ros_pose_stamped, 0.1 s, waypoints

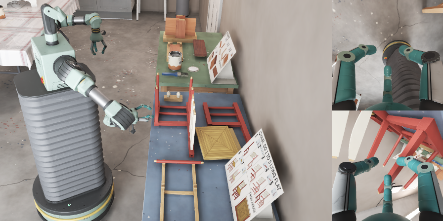R 454 -290 134, 99 -5 -14, 5 100 1, 43, tips 0 -29 146, 25 14 147, -25 15 146. L 402 440 254, 0 0 -100, 87 -50 0, 53, tips 0 34 147, 30 -17 146, -30 -17 146. Base. Camera -274 -1742 1244, 42 72 -56, 87 -49 2
right_pose: {position: {x: 0.4541, y: -0.2900, z: 0.1343}, orientation: {x: 0.020, y: 0.754, z: -0.013, w: 0.657}}
right_gripper: {position: 0.0427}
right_thumb: {thumb_x: 0.0000, thumb_y: -0.0295, thumb_z: 0.1464}
right_index: {index_x: 0.0255, index_y: 0.0145, index_z: 0.1467}
right_middle: {middle_x: -0.0251, middle_y: 0.0151, middle_z: 0.1464}
left_pose: {position: {x: 0.4018, y: 0.4402, z: 0.2535}, orientation: {x: -0.866, y: -0.499, z: 0.002, w: 0.001}}
left_gripper: {position: 0.0527}
left_thumb: {thumb_x: 0.0000, thumb_y: 0.0345, thumb_z: 0.1466}
left_index: {index_x: 0.0299, index_y: -0.0169, index_z: 0.1461}
left_middle: {middle_x: -0.0299, middle_y: -0.0169, middle_z: 0.1461}
base: {forward: 0.0000, left: 0.0000, turn_left: 0.000}

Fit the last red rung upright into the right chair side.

right_pose: {position: {x: 0.4788, y: -0.4165, z: 0.1334}, orientation: {x: 0.101, y: 0.828, z: -0.059, w: 0.548}}
right_gripper: {position: 0.0421}
right_thumb: {thumb_x: 0.0000, thumb_y: -0.0304, thumb_z: 0.1464}
right_index: {index_x: 0.0249, index_y: 0.0145, index_z: 0.1468}
right_middle: {middle_x: -0.0253, middle_y: 0.0150, middle_z: 0.1464}
left_pose: {position: {x: 0.4022, y: 0.4399, z: 0.2534}, orientation: {x: -0.867, y: -0.498, z: -0.001, w: 0.003}}
left_gripper: {position: 0.0533}
left_thumb: {thumb_x: 0.0000, thumb_y: 0.0347, thumb_z: 0.1467}
left_index: {index_x: 0.0302, index_y: -0.0170, index_z: 0.1462}
left_middle: {middle_x: -0.0302, middle_y: -0.0170, middle_z: 0.1462}
base: {forward: -0.0001, left: -0.0004, turn_left: 0.000}
